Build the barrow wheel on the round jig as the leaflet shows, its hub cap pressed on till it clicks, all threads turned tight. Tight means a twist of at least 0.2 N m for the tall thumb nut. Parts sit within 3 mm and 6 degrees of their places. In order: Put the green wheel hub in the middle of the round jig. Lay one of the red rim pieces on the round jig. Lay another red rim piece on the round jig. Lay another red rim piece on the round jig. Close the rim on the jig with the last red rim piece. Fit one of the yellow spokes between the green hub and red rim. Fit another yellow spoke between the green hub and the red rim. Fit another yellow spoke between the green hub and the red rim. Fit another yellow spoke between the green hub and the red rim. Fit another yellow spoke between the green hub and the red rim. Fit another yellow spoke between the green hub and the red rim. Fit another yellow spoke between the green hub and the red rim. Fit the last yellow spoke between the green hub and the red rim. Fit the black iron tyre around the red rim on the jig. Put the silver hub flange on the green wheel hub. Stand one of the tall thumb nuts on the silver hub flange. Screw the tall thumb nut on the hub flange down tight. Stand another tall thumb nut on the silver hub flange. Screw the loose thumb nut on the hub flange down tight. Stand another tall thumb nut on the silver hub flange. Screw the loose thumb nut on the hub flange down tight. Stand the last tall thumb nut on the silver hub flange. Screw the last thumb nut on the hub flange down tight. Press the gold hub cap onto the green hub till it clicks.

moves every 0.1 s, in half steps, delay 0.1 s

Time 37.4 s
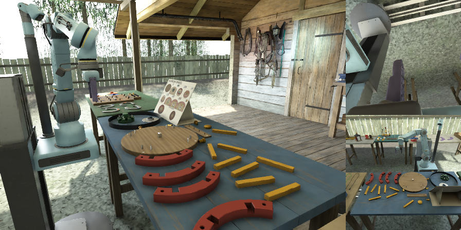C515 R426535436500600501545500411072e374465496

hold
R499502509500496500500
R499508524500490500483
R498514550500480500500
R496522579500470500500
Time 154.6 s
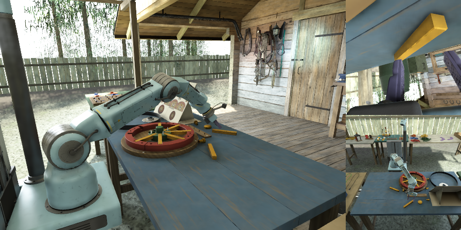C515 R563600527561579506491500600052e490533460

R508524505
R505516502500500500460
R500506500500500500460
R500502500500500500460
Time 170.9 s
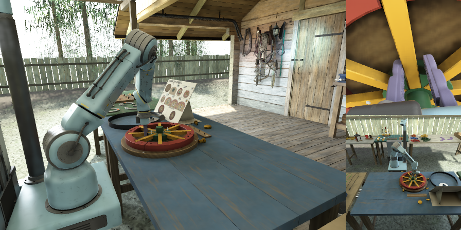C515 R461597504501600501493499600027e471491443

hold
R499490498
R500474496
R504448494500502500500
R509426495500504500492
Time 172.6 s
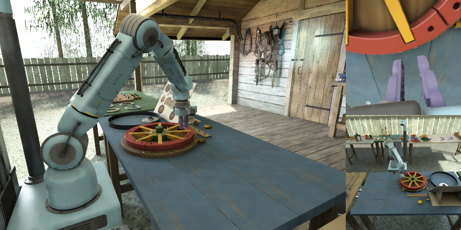C515 R513580475500600500586500551019e477484417

R599506445500562500500
R594506449500558500500
R578512459500548500500
R559524469500534500500
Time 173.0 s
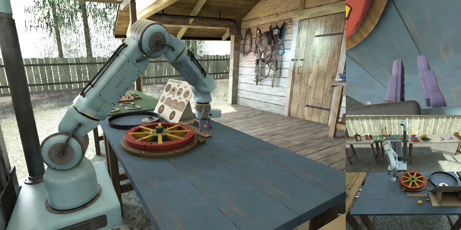C515 R532581465499600500599501512019e483488415

R532528483500520500500
R512524493500508500500
R502514499
hold
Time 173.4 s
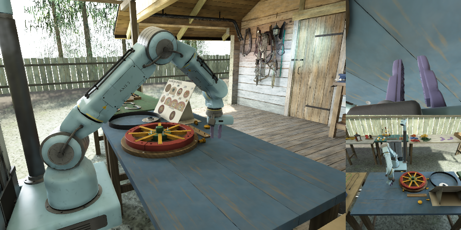C515 R540587461499600501600501494019e488493415

hold
hold
B500501500
B500505500
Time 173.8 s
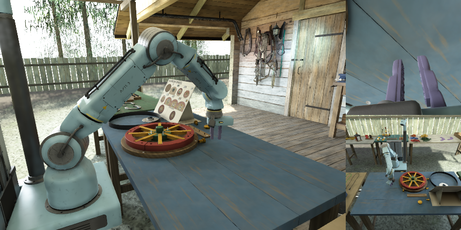C515 R540587461499600501600501494019e488493415

B500511500
B500518500
B500525500
B500532500
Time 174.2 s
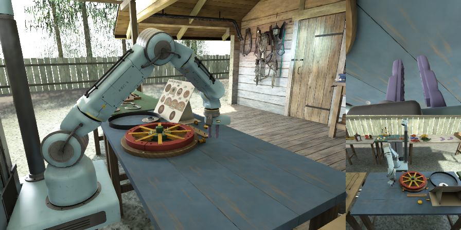C515 R537587468499600501600501494019e485493422

B500538500
B500544500
B500549500
B500553500
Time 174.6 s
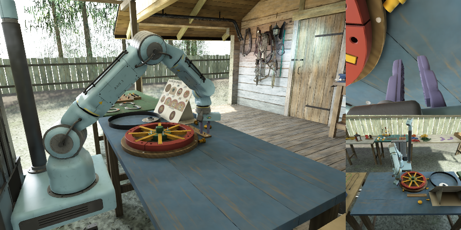C515 R529587485499600501600501494019e476493439

B500558500
B500561500
B500564500
B500566500
